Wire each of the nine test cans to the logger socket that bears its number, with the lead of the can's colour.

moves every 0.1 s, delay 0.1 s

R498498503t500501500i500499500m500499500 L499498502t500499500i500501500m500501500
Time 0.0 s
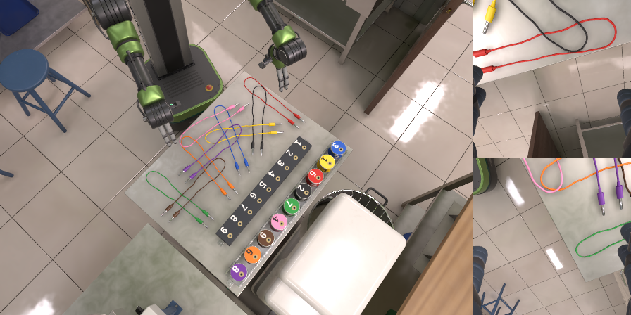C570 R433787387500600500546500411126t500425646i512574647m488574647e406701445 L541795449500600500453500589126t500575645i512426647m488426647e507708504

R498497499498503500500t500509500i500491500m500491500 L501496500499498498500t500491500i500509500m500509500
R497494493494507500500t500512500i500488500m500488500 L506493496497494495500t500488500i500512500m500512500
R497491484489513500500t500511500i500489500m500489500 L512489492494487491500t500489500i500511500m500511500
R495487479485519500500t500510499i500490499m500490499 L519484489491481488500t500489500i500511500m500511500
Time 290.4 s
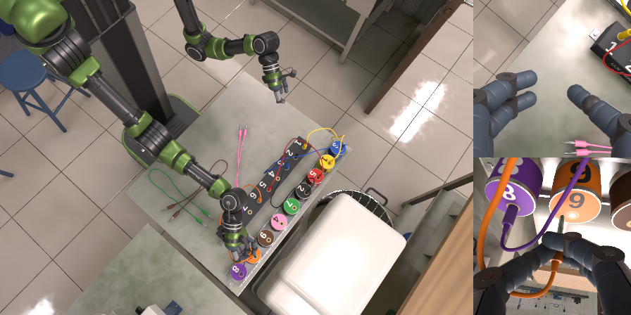C570 R511809271540578452556520580000t500495643i512499643m488515647e430765366 L548796424540591489490493401029t500524645i512477647m488478646e463793483

R499499501i500499500
hold
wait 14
R502500502500499501500
R504500504499498502500
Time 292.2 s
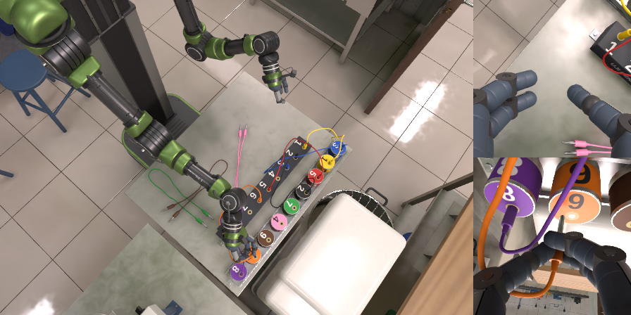C570 R511809272540578452557520580000t500494643i512501644m488516647e430765366 L548796424540591489490493401029t500524645i512477647m488478646e463793483

R507500506499498502500
R507501506500498502500
R506502503
R505503500500499501500
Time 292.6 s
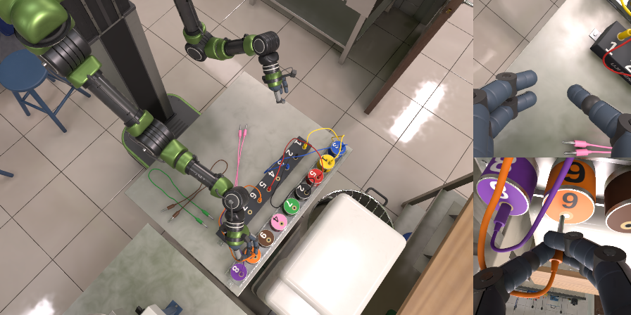C570 R513810273539578452555522581000t500494643i512501644m488516647e432764366 L548796424540591489490493401029t500524645i512477647m488478646e463793483

R504503498
R502504498
R500506500
R499506500
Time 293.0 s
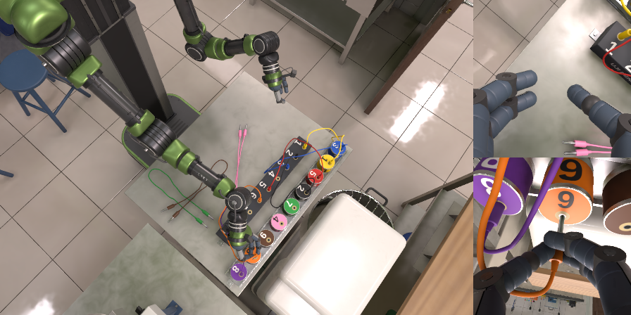C570 R515811273539579453553522581000t500494643i512501644m488516647e434761365 L548796424540591489490493401029t500524645i512477647m488478646e463793483

R498505501
R498504501
R498504501
R498505501
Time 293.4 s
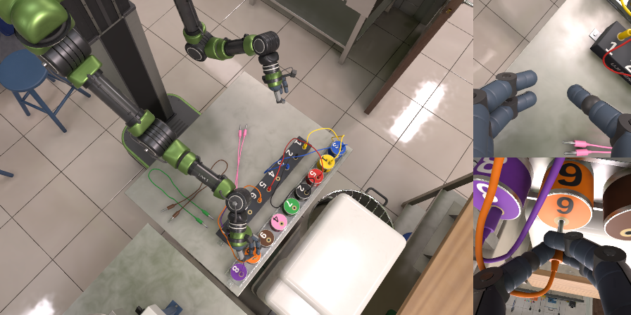C570 R515813273539579453554522581000t500494643i512501644m488516647e434761365 L548796424540591489490493401029t500524645i512477647m488478646e463793483

R499505501
R499506501t500509496i500497498m500488495
R499507501t500511495i500495498m500486495
R498508501t500513494i500494497m500484494
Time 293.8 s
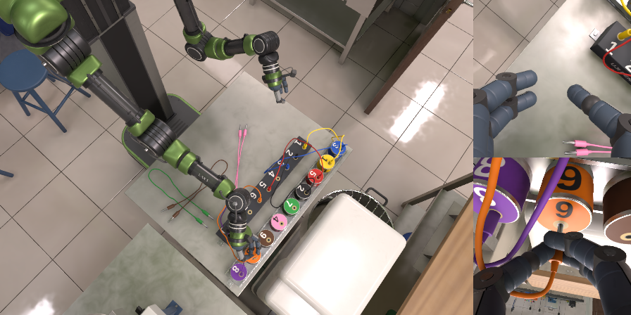C570 R515815273539579452554522581000t500494643i512501644m488515647e434761364 L548796425540591489490493401029t500524645i512477647m488478646e463793483

Rt500516492i500492496m500482493
R498504501t500518490i500491495m500480492
Rt500519489i500489494m500478491
hold
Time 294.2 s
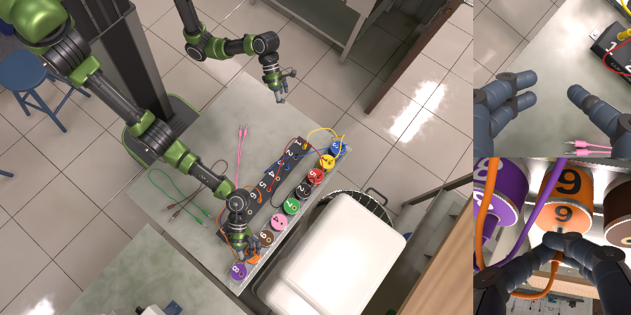C570 R515816272539579452554522581000t500495643i512500643m488515647e434760364 L548796424540591489490493401029t500524645i512477647m488478646e463793483

hold
R498501501t500516491i500492496m500480492
R498500501t500506496i500502499m500488495
R499496500503497502500t500494502i500512503m500497499
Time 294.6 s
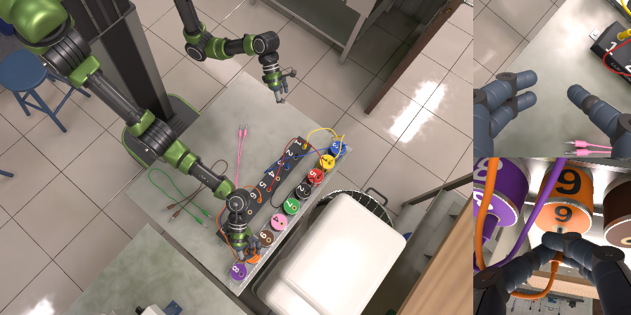C570 R515816272539579453554522581000t500495643i512499643m488515647e434760364 L548796424540591489490493401029t500524645i512477647m488478646e463793483

R500492499505494503500t500489503i500515504m500500499
R502487498506491504500t500489503
R503486498506491504500t500490502i500508502
R502489499505493503500t500493501
